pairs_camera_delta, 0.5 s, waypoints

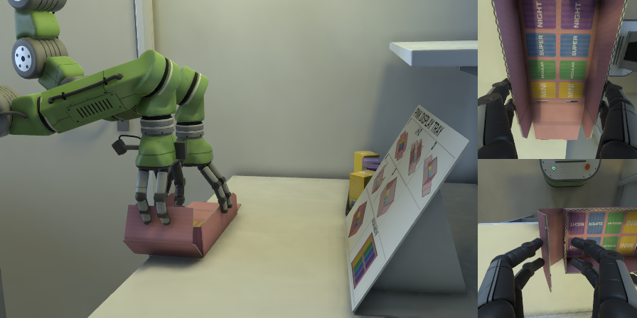R -143 99 1031, 3 98 22, 23 -22 95, 44, tips 18 -30 147, 18 30 146, -18 30 146, -18 -30 147. L -100 98 1203, 2 98 21, -97 -3 24, 126, tips 18 75 146, 18 -76 145, -18 -75 145, -18 76 145. Base. Camera 405, -2 -98 -21

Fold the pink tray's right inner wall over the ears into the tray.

R: position x=-29 y=-23 z=-87 rotation rx=+6.0 ry=+0.2 rz=-1.4 grip=-1 thumb thumb_x=+0 thumb_y=+0 thumb_z=+0 index index_x=+0 index_y=+0 index_z=+0 middle middle_x=+0 middle_y=+0 middle_z=+0 ring ring_x=+0 ring_y=+0 ring_z=+0 | L: position x=+0 y=+1 z=+0 rotation rx=+0.1 ry=+0.0 rz=-0.1 grip=-6 thumb thumb_x=+0 thumb_y=-2 thumb_z=+1 index index_x=+0 index_y=+3 index_z=+1 middle middle_x=+0 middle_y=+3 middle_z=+1 ring ring_x=+0 ring_y=-3 ring_z=+1 | base forward=+0 left=+0 turn_left=+0.0
